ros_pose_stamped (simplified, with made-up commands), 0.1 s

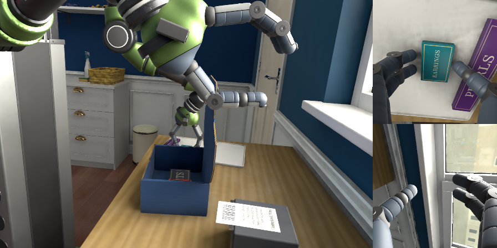R 614 -249 358, 89 34 -31, 29 12 95, 50, tips 0 -34 146, 12 32 147, -12 32 147. L 303 325 21, 2 0 -100, -98 -18 -2, 50, tips 0 34 145, 12 -33 147, -12 -33 147. Base. Camera 646 -591 378, -34 90 -27, 93 37 6
right_pose: {position: {x: 0.6142, y: -0.2486, z: 0.3577}, orientation: {x: 0.456, y: 0.669, z: 0.483, w: 0.333}}
right_gripper: {position: 0.0495}
right_thumb: {thumb_x: 0.0000, thumb_y: -0.0342, thumb_z: 0.1457}
right_index: {index_x: 0.0115, index_y: 0.0324, index_z: 0.1468}
right_middle: {middle_x: -0.0115, middle_y: 0.0324, middle_z: 0.1468}
left_pose: {position: {x: 0.3033, y: 0.3253, z: 0.0207}, orientation: {x: -0.769, y: 0.639, z: -0.006, w: 0.005}}
left_gripper: {position: 0.0501}
left_thumb: {thumb_x: 0.0000, thumb_y: 0.0343, thumb_z: 0.1451}
left_index: {index_x: 0.0115, index_y: -0.0330, index_z: 0.1466}
left_middle: {middle_x: -0.0115, middle_y: -0.0329, middle_z: 0.1467}
base: {forward: 0.0000, left: 0.0000, turn_left: 0.000}

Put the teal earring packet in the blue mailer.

right_pose: {position: {x: 0.6139, y: -0.2488, z: 0.3578}, orientation: {x: 0.456, y: 0.668, z: 0.483, w: 0.334}}
right_gripper: {position: 0.0499}
right_thumb: {thumb_x: 0.0000, thumb_y: -0.0344, thumb_z: 0.1460}
right_index: {index_x: 0.0115, index_y: 0.0328, index_z: 0.1469}
right_middle: {middle_x: -0.0115, middle_y: 0.0328, middle_z: 0.1469}
left_pose: {position: {x: 0.3026, y: 0.3249, z: 0.0180}, orientation: {x: -0.769, y: 0.639, z: -0.006, w: 0.005}}
left_gripper: {position: 0.0446}
left_thumb: {thumb_x: 0.0000, thumb_y: 0.0303, thumb_z: 0.1451}
left_index: {index_x: 0.0115, index_y: -0.0290, index_z: 0.1466}
left_middle: {middle_x: -0.0115, middle_y: -0.0289, middle_z: 0.1467}
base: {forward: -0.0002, left: 0.0000, turn_left: 0.000}
